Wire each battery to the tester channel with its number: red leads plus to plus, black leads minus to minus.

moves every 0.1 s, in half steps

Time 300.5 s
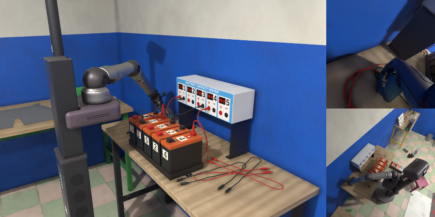C519 R505676690504600505581500442000t517536607i520548607m506544569r490540561l479539554e452571637

R501436498503500499500m500500497r500500497l500500498
R501402498503500497500m500500497l500501498
R499372497507500494500m500500497r500501498l500501498
R500352496508500491500m500500497e481370483
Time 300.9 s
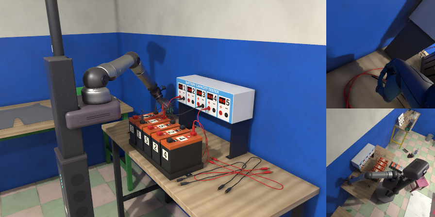C519 R506662691506600508581500442000t517536607i520548607m507544565r490540558l479540552e452558636

R498340495511500489500m500501498r500501499l500501499e473364478
R498334495512500488500m500501498r499501499l500501499e467368471
R495334496514500487500e465374464
R493334495514500487500r500501499e466382457
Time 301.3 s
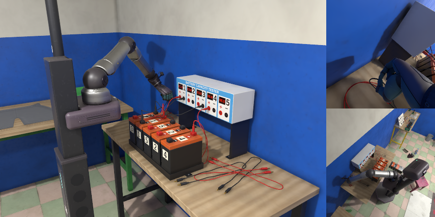C519 R506636691512598515581499442000t517536607i520548607m507545563r490541557l478541551e448537632

R489334495514500487500r500502499e461388453
R484334496514500487500
R483334495514502487500
R480334496514502487500
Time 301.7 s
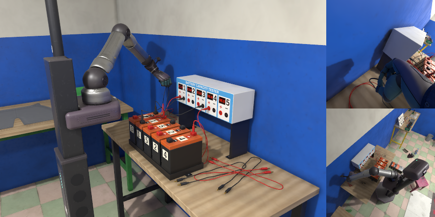C519 R504611691519596522581497441000t517536607i520548607m507545563r490543556l478541551e442519624

R478334495514500487500
R478334495514500487500e460426442
R481334494511500489500e462436445
R484334496508500492500
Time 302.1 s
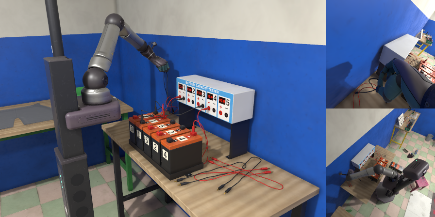C519 R501585691525592529581496441000t517536607i520548608m507545563r490543556l478541551e436507614

R493334497503494493500
R504334495499486493500
R513338495493472491500
R518348493491462490500
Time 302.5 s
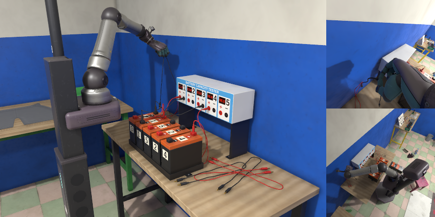C519 R501563691527591530584494446000t517536607i520548608m507545563r490543556l478541551e434500606

R514390493491466490500
R509434495
Ri503488491
R501490498
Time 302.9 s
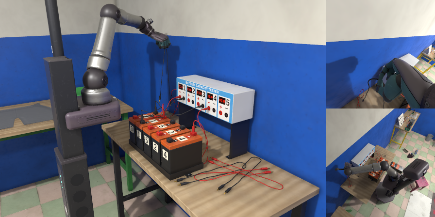C519 R503549691526592531591488459000t518536607i520548608m507545563r490543556l478541551e434496600

hold
hold
hold
hold
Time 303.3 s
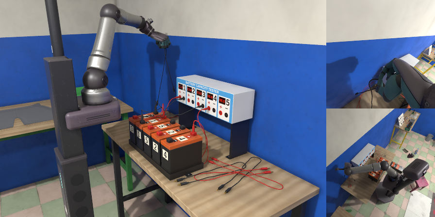C519 R503549690526592531591488460000t518536607i520548608m507545563r490543556l478541551e434496600

hold
hold
hold
hold
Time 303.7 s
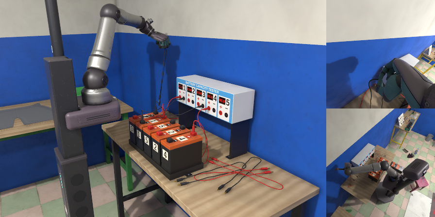C519 R503549691526591531591488460000t518536607i520548608m507545563r490543556l478541551e434496600

hold
hold
hold
hold
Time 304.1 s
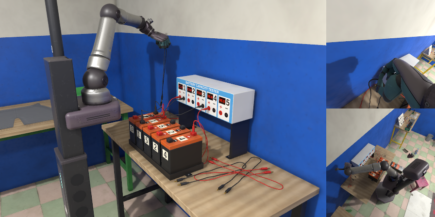C519 R503549691526591531591488460000t518536607i520548608m507545563r490543556l478541551e434496600

hold
hold
hold
hold
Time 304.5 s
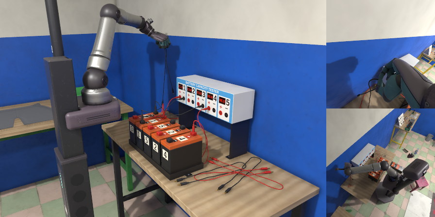C519 R503549691526591531591488460000t518536607i520548608m507545563r490543556l478541551e434496600

hold
hold
hold
hold
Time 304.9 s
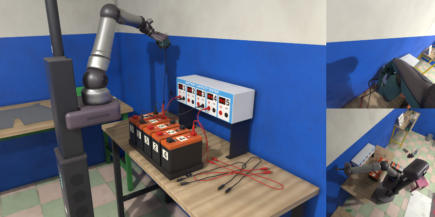C519 R503549691526591531591488460000t518536607i520548608m507545563r490543556l478541551e434496600

hold
hold
hold
hold
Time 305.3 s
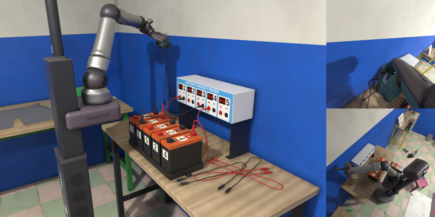C519 R503549691526591531591488460000t518536607i520548608m507545563r490543556l478541551e434496600

hold
hold
hold
hold
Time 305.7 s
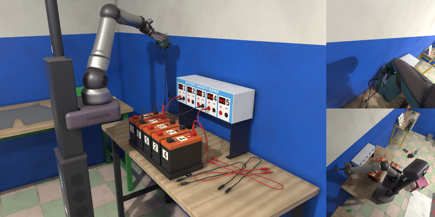C519 R503549691526591531591488460000t518536607i520548608m507545563r490543556l478541551e434496600

hold
hold
hold
hold
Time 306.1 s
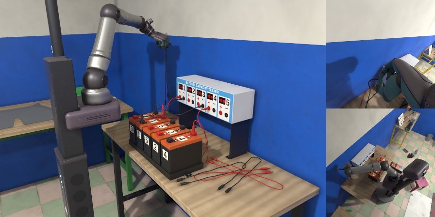C519 R503549691526591531591488460000t518536607i520548608m507545563r490543556l478541551e434496600

hold
hold
hold
hold
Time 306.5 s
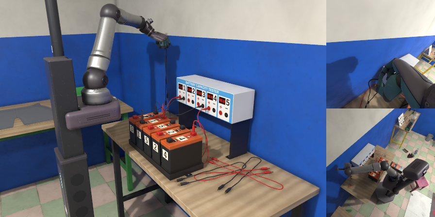C519 R503549691526591531591488460000t518536607i520548608m507545563r490543556l478541551e434496600

hold
hold
hold
hold
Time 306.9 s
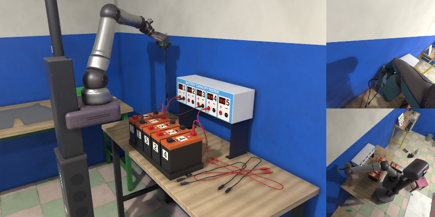C519 R503549691526591531591488460000t518536607i520548608m507545563r490543556l478541551e434496600

hold
hold
hold
hold
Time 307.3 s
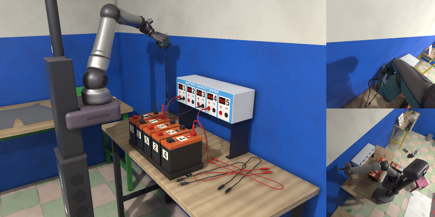C519 R503549691526591531591488460000t518536607i520548608m507545563r490543556l478541551e434496600

hold
hold
hold
hold
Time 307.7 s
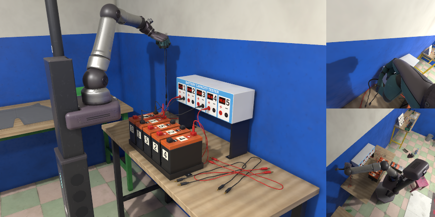C519 R503549691526591531591488460000t518536607i520548608m507545563r490543556l478541551e434496600

hold
hold
hold
R503498493496496505500
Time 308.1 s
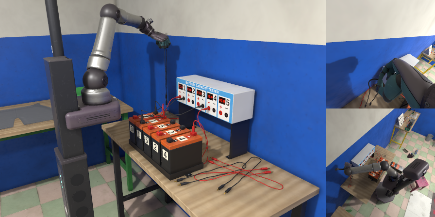C519 R503549691526592531591488460000t518536607i520548608m507545563r490543556l478541551e434496600

R508498491490494509500e507504505
R514498487485490511500
R520498483482486512500
R524498480482480512500
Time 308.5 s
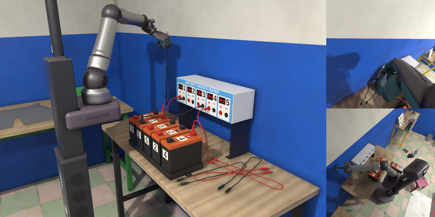C519 R505549689519595525593490466000t518536607i520548608m507545563r490543556l478541551e436496600

R524498480482476512500
R524500480482474512500
R524508480482474512500
R524528480482474512500
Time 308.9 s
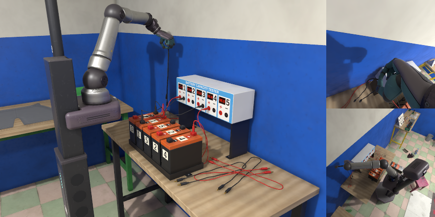C519 R509550686510598517598493479000t518536607i520548608m507545563r490543556l478541551e439496599

R525552478484476513500
R524580480484478513500
R521602481486482513500
R515608485490488509500e522518516
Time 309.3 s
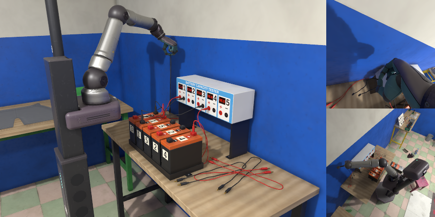C519 R512563683502600509600499491000t518536607i520548608m507545563r490543556l478541551e444498599

R510604487e514516519
R500588489
R495570491
R491552490
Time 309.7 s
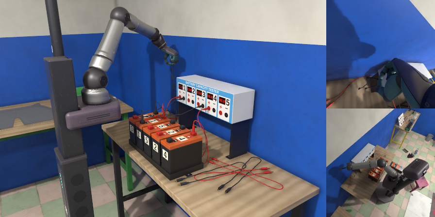C519 R513577682501600507600500493000t518536607i520548608m507545563r490543556l478541551e446500601

R488542488
R485534489
R483530489
R483528489
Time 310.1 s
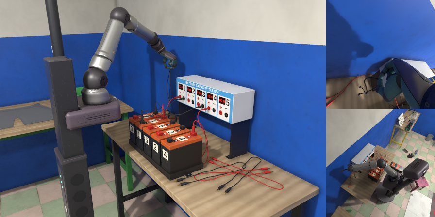C519 R511582681501600507600500493000t518536607i520548608m507545563r490543556l478541551e445500601

R484528487
R482528486
R478528484
R464530476
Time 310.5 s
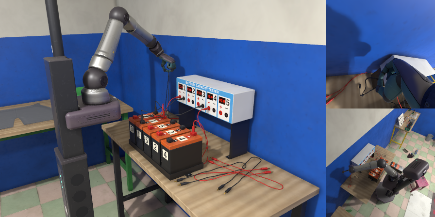C519 R508586679501600507600500493000t518536607i520548608m507545563r490543556l478541551e444499601

R450534468
R429540457e463480484
R412550446e455476483
R398562437499502502500e452478486
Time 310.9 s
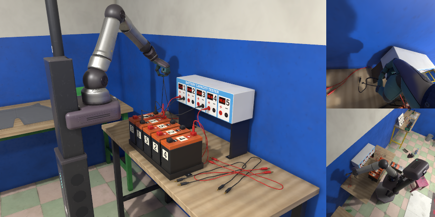C519 R497594673501600507600500493000t518536607i520548608m507545563r490543556l478541551e440497599

R391574434499508502500
R388586435499516502500
R385598438500526500500
R381608443500534500500
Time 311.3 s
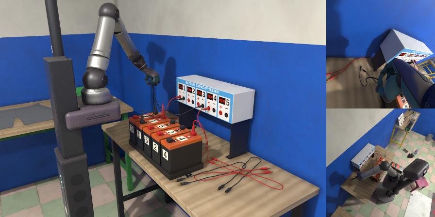C519 R480608663501600507599500484000t518536607i520548608m507545563r490543556l478541551e433495599

R378616450500542500500e457536566
R376624459500546500500e454552583
R376630465498548499500e451568595
R372638474500548500500e451584601
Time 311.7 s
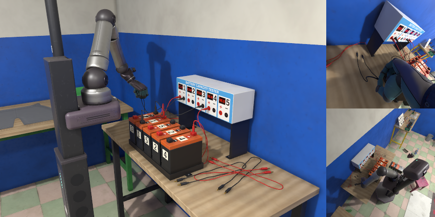C519 R461627657503600507592500461000t518536607i520548608m507545563r490543556l478541551e426502610

R371644480500546500500e449598605
R370652489500542500500e447612604
R370658493500536500500e443624598
R373660498500526500500e438636589
